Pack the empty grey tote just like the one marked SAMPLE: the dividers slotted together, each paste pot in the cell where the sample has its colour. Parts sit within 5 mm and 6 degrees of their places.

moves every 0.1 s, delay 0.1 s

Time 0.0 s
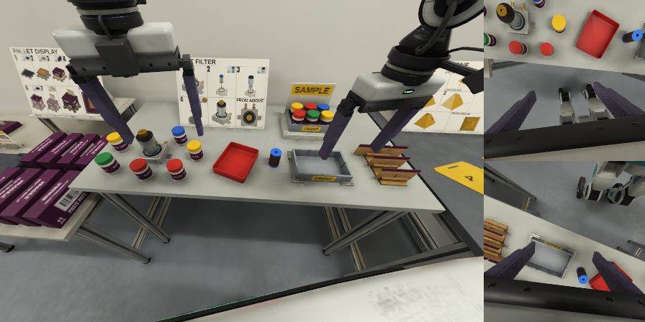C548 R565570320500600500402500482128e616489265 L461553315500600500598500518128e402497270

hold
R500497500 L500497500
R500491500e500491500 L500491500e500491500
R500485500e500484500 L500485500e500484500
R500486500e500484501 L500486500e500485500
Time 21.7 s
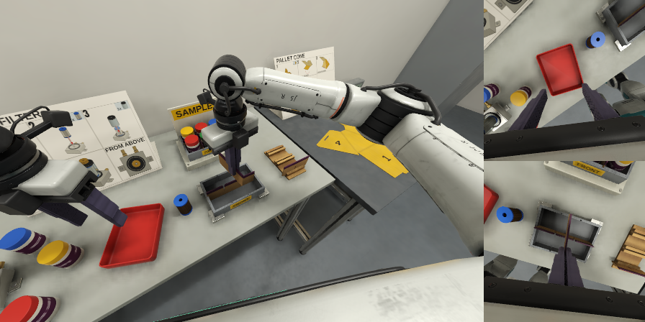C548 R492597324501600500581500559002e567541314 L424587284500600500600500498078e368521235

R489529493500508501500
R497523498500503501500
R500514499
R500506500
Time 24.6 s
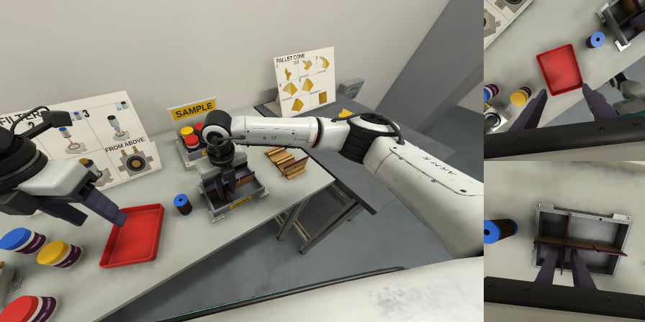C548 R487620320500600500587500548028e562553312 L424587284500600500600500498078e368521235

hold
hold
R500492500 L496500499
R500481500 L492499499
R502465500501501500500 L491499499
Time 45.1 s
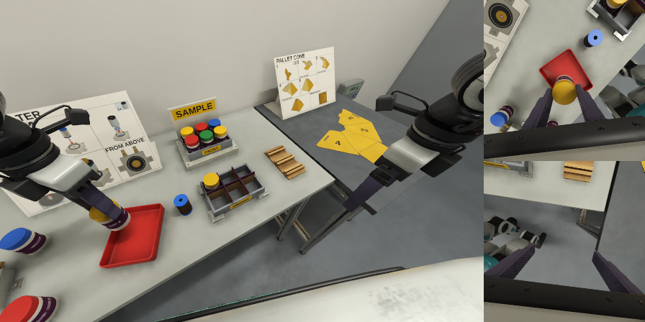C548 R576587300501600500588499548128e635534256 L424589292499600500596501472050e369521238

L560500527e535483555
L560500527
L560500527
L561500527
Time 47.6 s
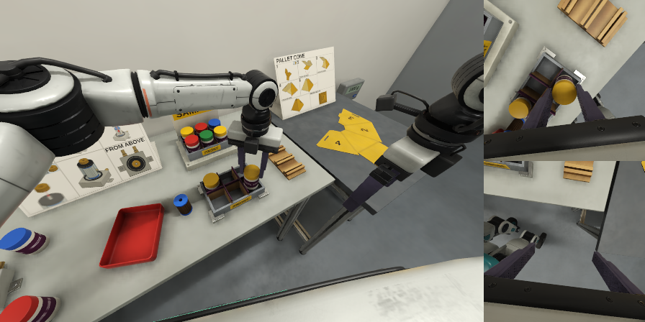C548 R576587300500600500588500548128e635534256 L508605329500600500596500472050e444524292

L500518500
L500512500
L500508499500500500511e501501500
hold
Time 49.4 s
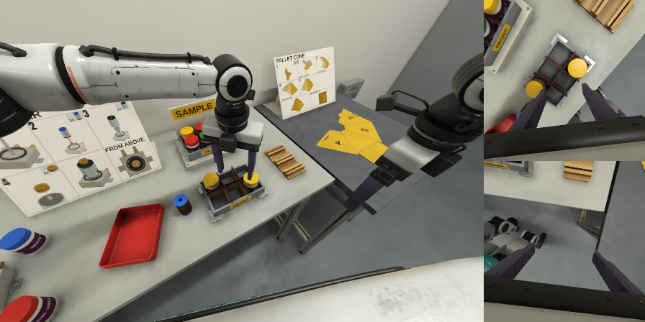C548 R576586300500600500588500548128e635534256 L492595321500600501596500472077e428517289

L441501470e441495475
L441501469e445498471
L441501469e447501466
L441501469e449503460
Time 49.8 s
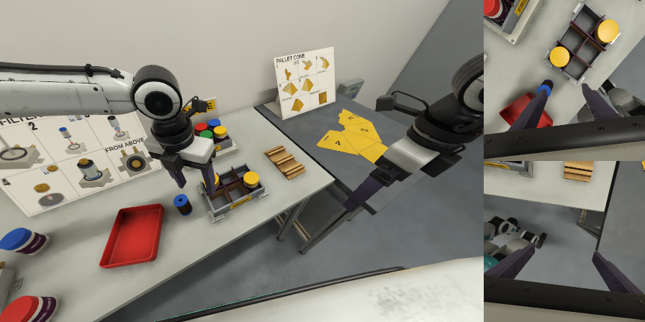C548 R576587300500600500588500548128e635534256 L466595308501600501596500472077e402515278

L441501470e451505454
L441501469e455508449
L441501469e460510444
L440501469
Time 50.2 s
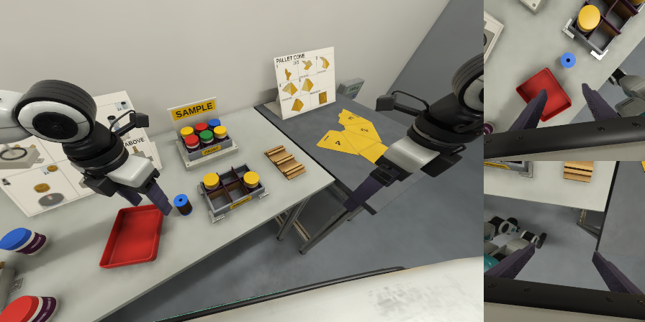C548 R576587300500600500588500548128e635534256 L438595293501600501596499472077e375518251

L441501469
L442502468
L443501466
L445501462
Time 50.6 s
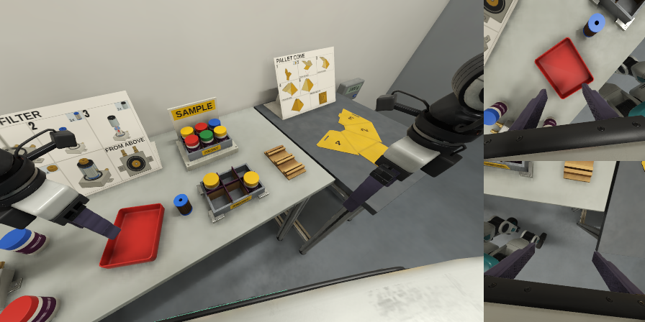C548 R576586300500600500588500548128e635534256 L415595281501600501596499472077e366525228

L450501456
L455501452
L460502448e520535432
L467505449e526527438
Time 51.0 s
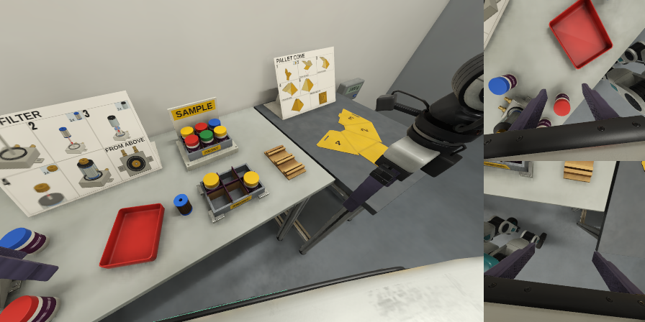C548 R576586300500600500588500548128e635534256 L392595259501600501596499472077e369543188

L478518463e523508455
L488529480e515496473
L495527492e506494488
L498517497e502497496
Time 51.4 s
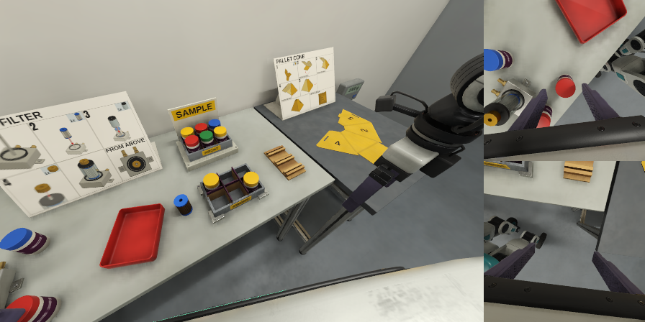C548 R576587300500600500588500548128e635534256 L386604248501600500596499472077e376546175

L499508499
hold
hold
hold
L501507499
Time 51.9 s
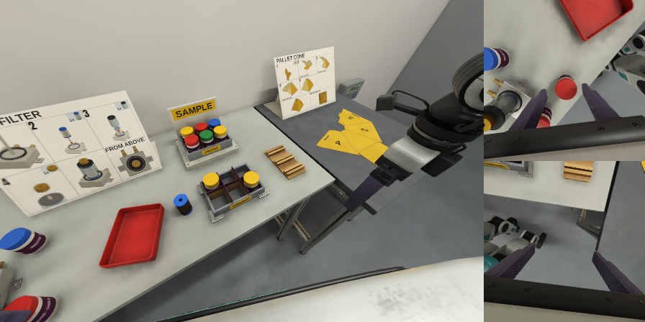C548 R576586300500600500588500548128e635534256 L386606248500600500596500472077e376544173

L502514498
L501515499
L501512499
L501507499
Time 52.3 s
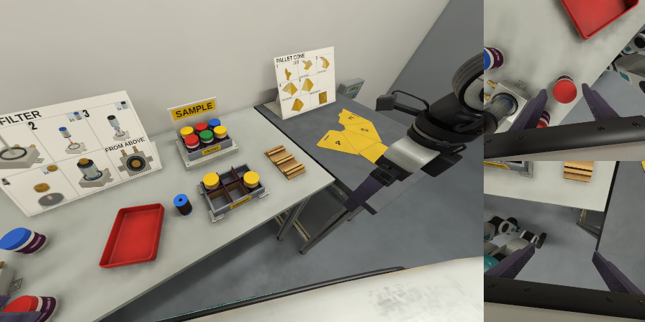C548 R576586300500600500588500548128e635534256 L387612247500600500596500472077e377544173

hold
hold
L500500500500500500463
hold
hold
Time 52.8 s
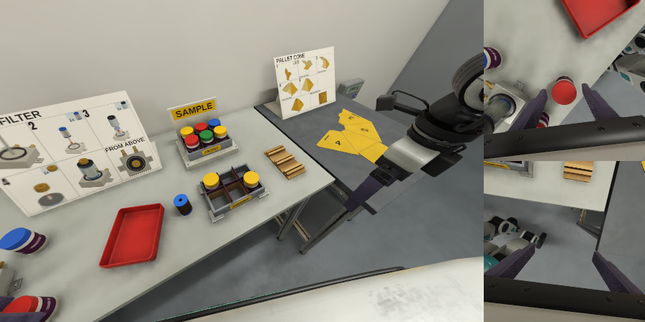C548 R576586300500600500588500548128e635534256 L387613247500600500596500472077e377543173

hold
hold
hold
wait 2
L499492500
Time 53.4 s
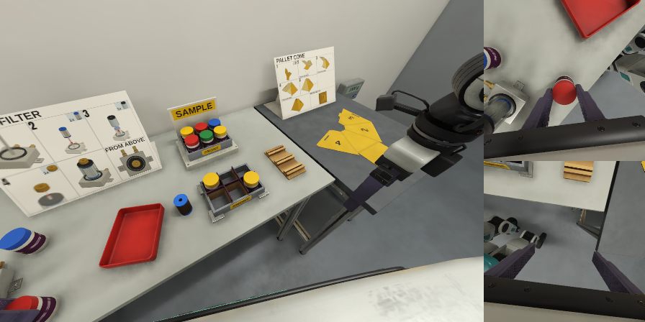C548 R576586300500600500588500548128e635534256 L387613247500600500596500472050e377543173

L500481501
L502466503e497504506
L505455509e490503517
L513460526
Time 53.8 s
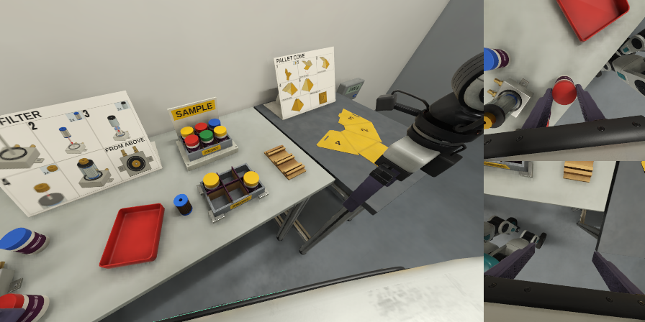C548 R576586300500600500588500548128e635534256 L387602248500600500596500472050e376544174

L523474542
L532487550
L538496550
L544499544
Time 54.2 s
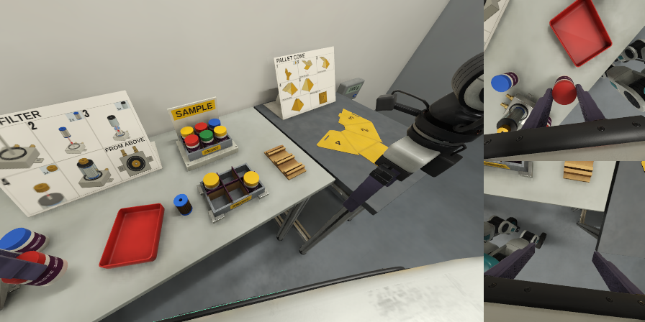C548 R576586300500600500588499548128e635534256 L399592266500600499596500472050e366537196

L549500539
L553500535e507478568
L555500532
L556499530
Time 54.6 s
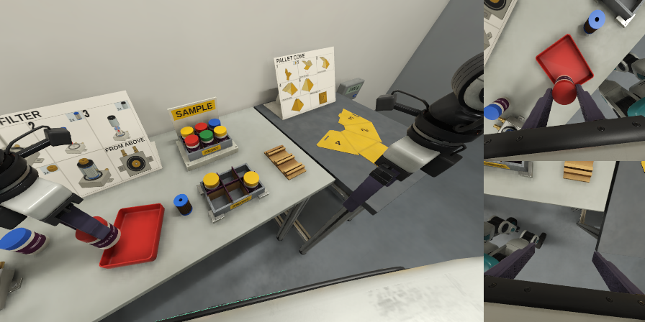C548 R576586300501600500588499548128e635534256 L423592285499600499596500472050e367525236

L557500529
L557500529e534489560
L557499529e541489556
L557499529e544492550
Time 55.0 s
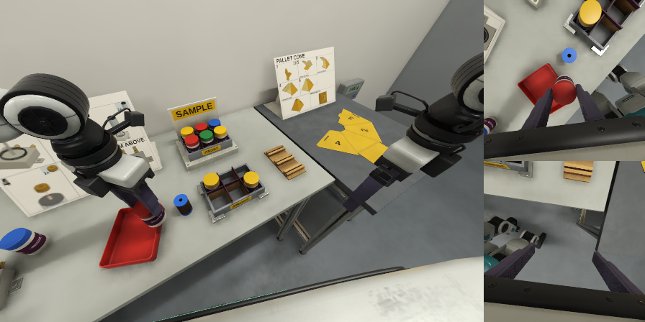C548 R576587300501600500588499548128e635534256 L445592296499600499596500472050e378522257

L557500529e546495544
L554501528e547498538
L550502527e547500532
L542504523
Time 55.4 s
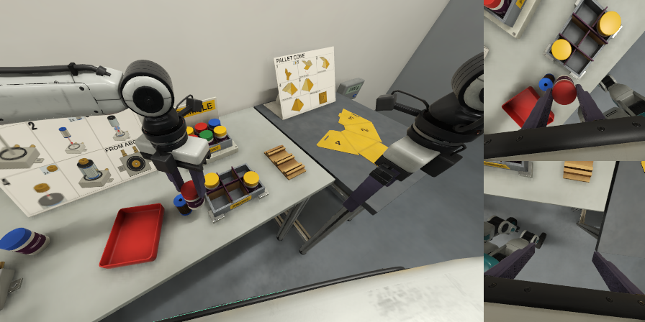C548 R576586300501600500588499548128e635534256 L470593308499600499596500472050e399519277

L532505518
L519506511
L508507506
L502505502
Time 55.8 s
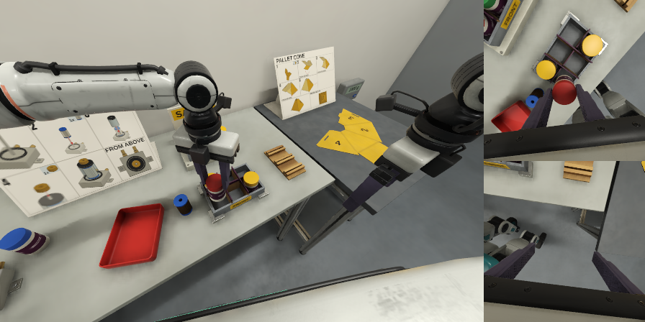C548 R576587300500600500588500548128e635534256 L482595314500600500596500472050e412521285

hold
hold
hold
L499507501
L499515501
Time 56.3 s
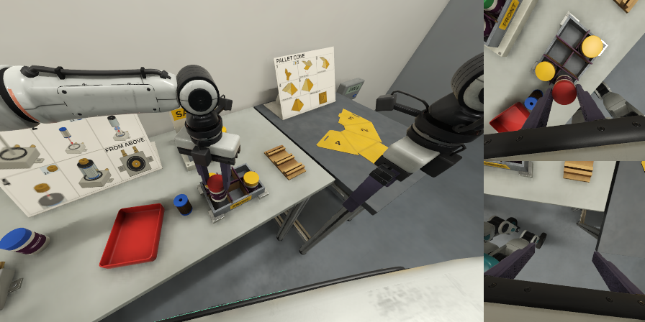C548 R576587300500600500588500548128e635534256 L482597314500600500596500472050e413521286

L500522500
L500525500
L500524500e502510502
L500520501e503508502
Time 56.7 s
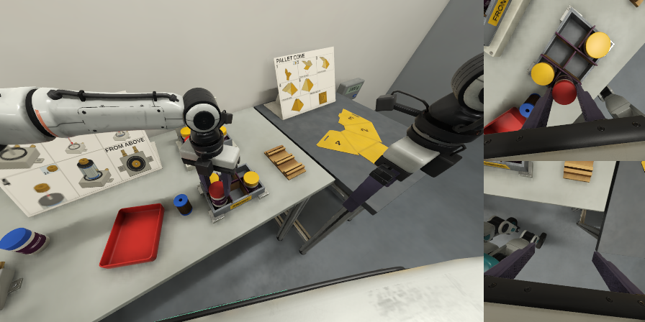C548 R576587300500600500588500548128e635534256 L482607314500600500596500472050e413526287

L500514500e501506501
L500508500500500500511
L500504500
L500501500
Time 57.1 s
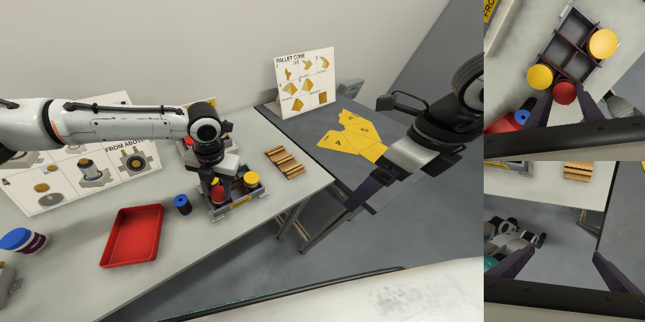C548 R576586300500600500588500548128e635534256 L482612315500600500596500472050e414529287

hold
hold
hold
hold
hold
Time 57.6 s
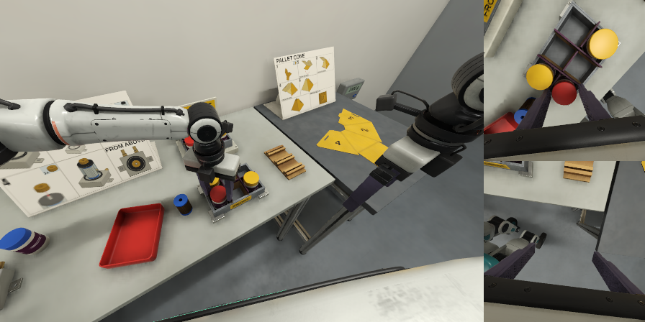C548 R576586300500600500588500548128e635534256 L482612315500600500596500472061e414529287

L500492500
L499480500
L495464499
L488455497500500500516
L467468492e471482483
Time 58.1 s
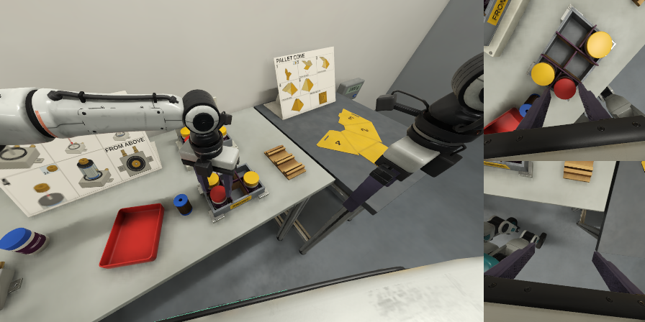C548 R576586300500600500588500548128e635534256 L481603314500600500596500472061e412525286

L447487487e455490473
L438497485
L437499484
L437501484
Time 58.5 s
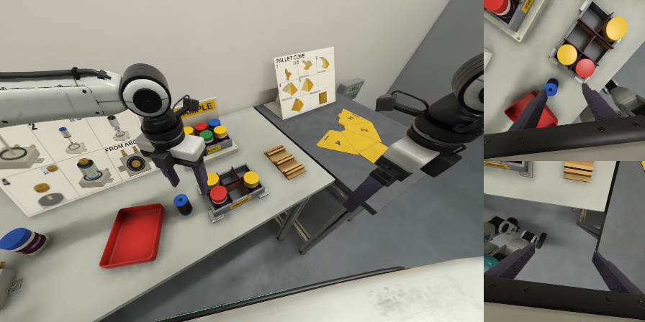C548 R576587300500600500588500548128e635534256 L461595310501600501596500472077e395520275

L436501484
L436501484e464505451
L436501484e470505450
L437500485e475508450
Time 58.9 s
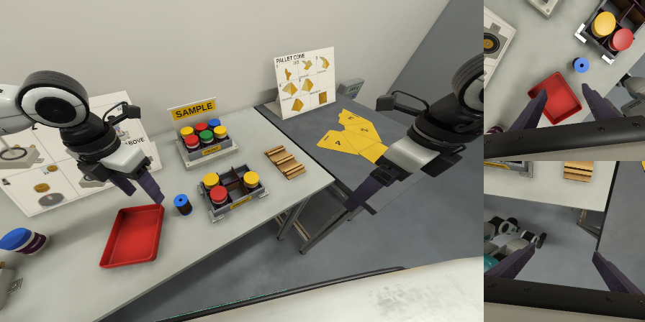C548 R576587300500600500588500548128e635534256 L433595303501600500596499472077e376524254

L437500485e480511451
L436501485e485509452
L436501484
L437500484
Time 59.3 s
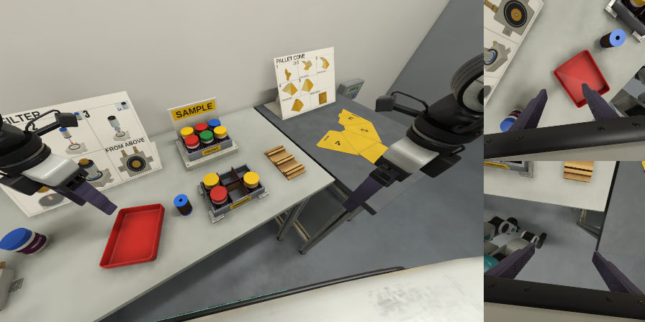C548 R576587300500600500588500548128e635534256 L405595296501600500596499472077e366528231

L437500485
L436500485
L437500485
L438501485
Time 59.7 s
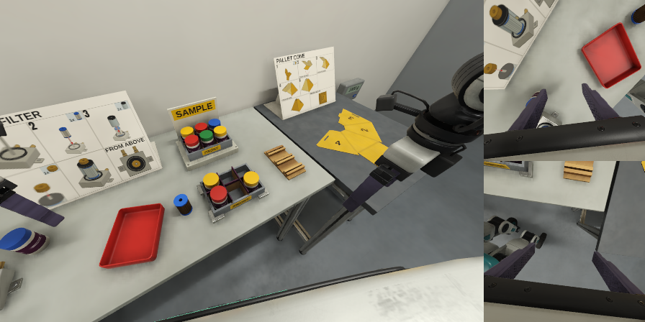C548 R576587300500600500588500548128e635534256 L377595289501600500596499472077e364532215

L442504487
L460517491
L480528496
L492526499
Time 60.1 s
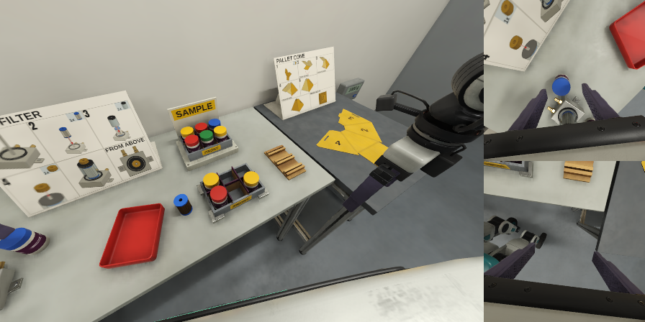C548 R576586300500600500588500548128e635534256 L354598283501600500596499472077e364534209

L497517500
L500508501
hold
hold
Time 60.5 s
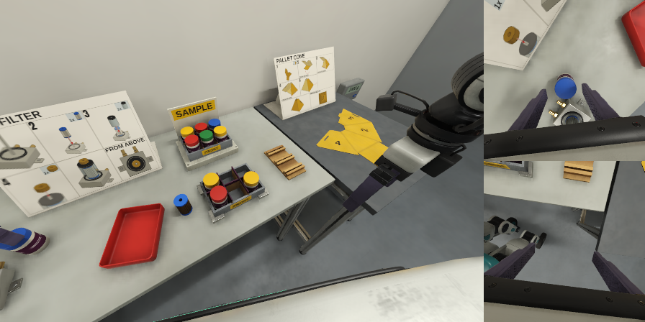C548 R576587300500600500588500548128e635534256 L352606283500600500596500472077e364535209

L500500500
L500501500
L501507499
L501513499
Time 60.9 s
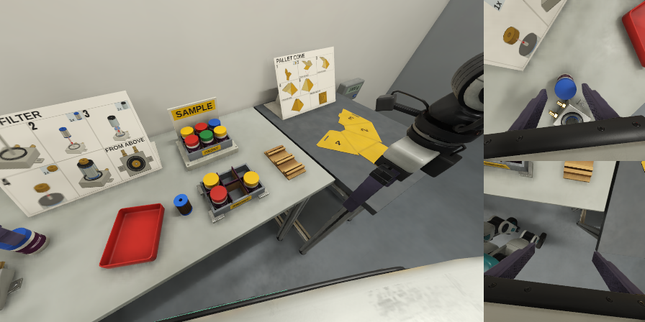C548 R576587300500600500588500548128e635534256 L352607283500600500596500472077e364535209

L501515499
L501513499
L500508500
L500503500
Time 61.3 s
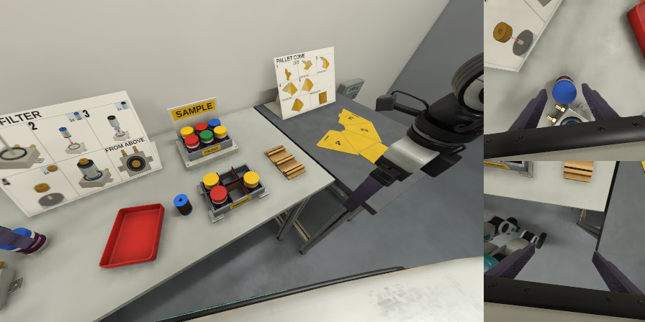C548 R576587300500600500588500548128e635534256 L353613282500600500596500472077e364535209

hold
L500499500500500500463
hold
L500500500
hold
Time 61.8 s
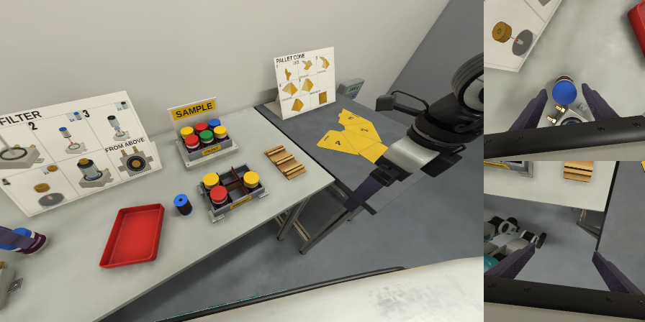C548 R576587300500600500588500548128e635534256 L353613282500600500596500472067e364535209

hold
hold
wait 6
L500493499
L501482500
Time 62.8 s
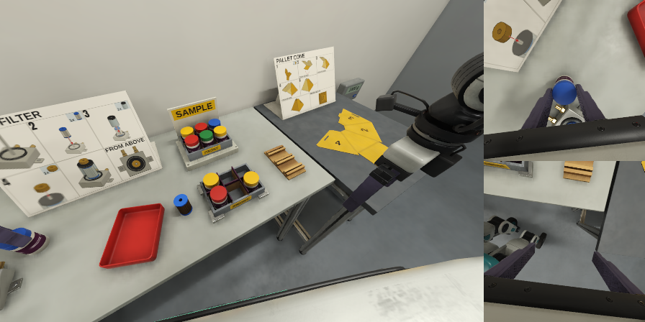C548 R576587300500600500588500548128e635534256 L353613282500600500596500472051e364535209

L504465502
L510454505
L527457511
L544468518
